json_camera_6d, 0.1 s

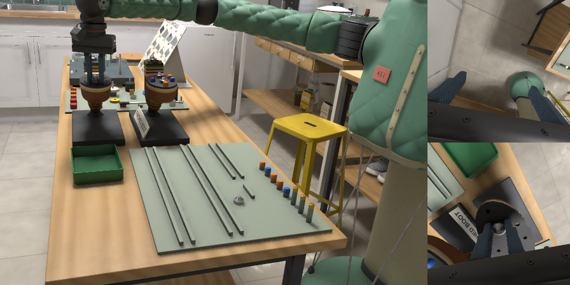R -338 -186 1186, -7 92 39, -100 -7 0, 22. L 404 -14 494, -7 92 39, -45 -38 81, 110. Base. Camera 1306, 7 -92 -39
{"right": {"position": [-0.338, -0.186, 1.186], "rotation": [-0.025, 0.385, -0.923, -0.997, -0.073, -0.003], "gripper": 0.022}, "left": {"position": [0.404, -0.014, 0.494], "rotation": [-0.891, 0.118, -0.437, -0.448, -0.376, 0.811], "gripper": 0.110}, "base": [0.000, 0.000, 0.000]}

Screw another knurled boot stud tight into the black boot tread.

{"right": {"position": [-0.338, -0.186, 1.186], "rotation": [-0.490, 0.307, -0.816, -0.869, -0.245, 0.430], "gripper": 0.013}, "left": {"position": [0.404, -0.014, 0.494], "rotation": [-0.891, 0.118, -0.437, -0.448, -0.375, 0.812], "gripper": 0.110}, "base": [0.000, 0.000, 0.000]}
